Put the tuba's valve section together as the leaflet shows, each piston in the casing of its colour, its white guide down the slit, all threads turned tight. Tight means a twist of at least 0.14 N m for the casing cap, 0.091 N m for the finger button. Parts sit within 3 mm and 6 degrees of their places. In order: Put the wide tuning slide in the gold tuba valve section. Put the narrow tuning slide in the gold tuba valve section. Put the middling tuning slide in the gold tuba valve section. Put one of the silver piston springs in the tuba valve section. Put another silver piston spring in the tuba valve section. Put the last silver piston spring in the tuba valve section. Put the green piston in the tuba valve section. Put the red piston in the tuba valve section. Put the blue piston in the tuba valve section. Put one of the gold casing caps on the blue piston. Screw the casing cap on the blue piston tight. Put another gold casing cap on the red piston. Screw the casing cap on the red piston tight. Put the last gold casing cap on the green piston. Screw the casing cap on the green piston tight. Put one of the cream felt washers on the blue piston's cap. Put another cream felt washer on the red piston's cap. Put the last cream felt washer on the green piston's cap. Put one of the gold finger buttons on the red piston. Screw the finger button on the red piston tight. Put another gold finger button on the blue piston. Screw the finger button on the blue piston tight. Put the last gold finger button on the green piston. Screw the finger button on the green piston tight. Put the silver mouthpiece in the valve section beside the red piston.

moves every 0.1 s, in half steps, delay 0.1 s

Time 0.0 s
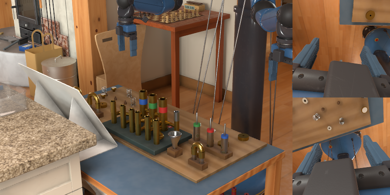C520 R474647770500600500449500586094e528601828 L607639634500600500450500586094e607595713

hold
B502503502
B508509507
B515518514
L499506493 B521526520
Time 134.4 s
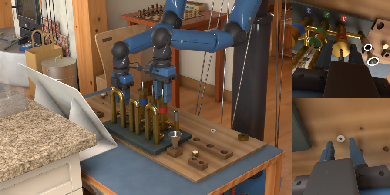C520 R467691731500600500433500574035e524617786 L507663669500600500567500425039e578612706

hold
L500498500500492500500
L498498501500454500500
L498498501501414502500
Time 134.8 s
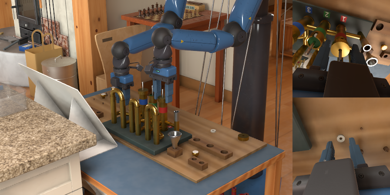C520 R468690731500600500433500574035e524617786 L508663668500600500572500431047e578612705

L501500502501396502500
L501500502500392500500
L500500500500392500500
L500498500502392499500
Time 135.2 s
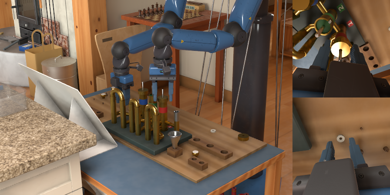C520 R468690731500600500433500574035e524617786 L508663669499600500600501503047e578613706

L500500500502392499500
L500500500500392500500
L500500500500392500500
L500498500500392500500
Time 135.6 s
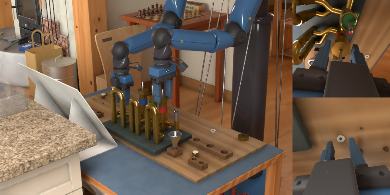C520 R467691731500600500433500574035e524617786 L508663668500600500565500576047e578612705

L500498500500392500500
L501500502500392500500
L500500500501390502500
L500500500501390502500
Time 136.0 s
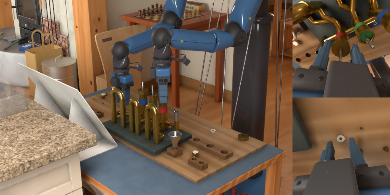C520 R468690731500600500433500574035e524617786 L508663669500600500488500599047e578612706

L502500499502392499500
L501498502502392499500
L500498500500392500500
L500500500500392500500
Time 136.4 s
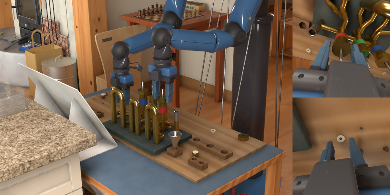C520 R468690731500600500433500574035e524617786 L508663668500600500418500557047e578612705

L500500500501392502500
L500500500501392502500
L501500502500392500500
L501498502500392500500
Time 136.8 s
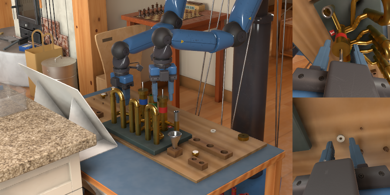C520 R468690731500600500433500574035e524617786 L508663668500600500402500478047e578612705

L500498500500392500500
L500500500500400500460
L500500500500438500460
L500500500501478502460
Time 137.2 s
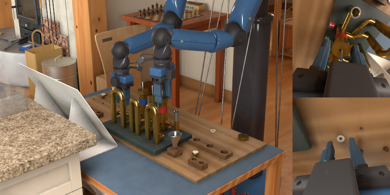C520 R467690731500600500433500574035e524617786 L508663669500600500444500417047e578612706

hold
hold
L500500500500502500490
L500500500500508500490
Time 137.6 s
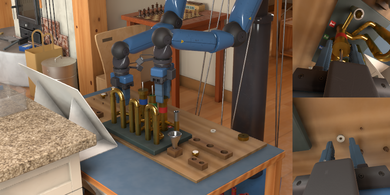C520 R468690731500600500433500574035e524617786 L507663668499600500448500415039e578613706

L500500500500546500490
L500500500499586498500
L500500500499602498500
L500500500500606500500
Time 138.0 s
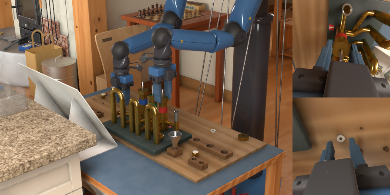C520 R468690731500600500433500574035e524617786 L507663668500600500416500446039e578612705

L501500502500606500500
L501500502500606500500
L501500502500606500500
L503500501500608500500
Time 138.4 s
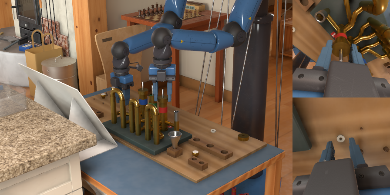C520 R467691731500600500433500574035e524617786 L507663668500600500403500524039e578612705

L503500501500608500500
L503500501498606501500
L503500501498606501500
L503500501500606500500
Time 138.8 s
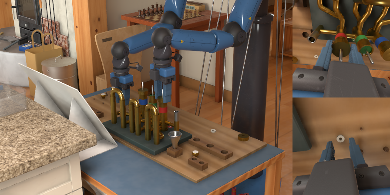C520 R467691731500600500433500574035e524617786 L507663668499600500451500587039e578613705

L503500501499606498500
L503500501499606498500
L502500499499606498500
L502500499498606501500
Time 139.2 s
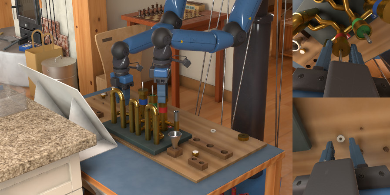C520 R467691731500600500433500574035e524617786 L507663669500600501530500595039e578612705

L502500499498606501500
L502500499497606499500
L502500499498606501500
L502500499498606501500
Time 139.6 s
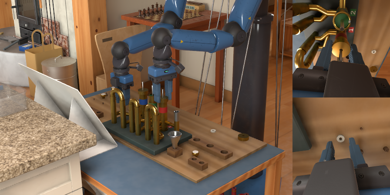C520 R467691731500600500433500574035e524617786 L507663669500600501590500543039e578612705

L502500499498608501500
L502500499498602501500
L501498502500564500500
hold
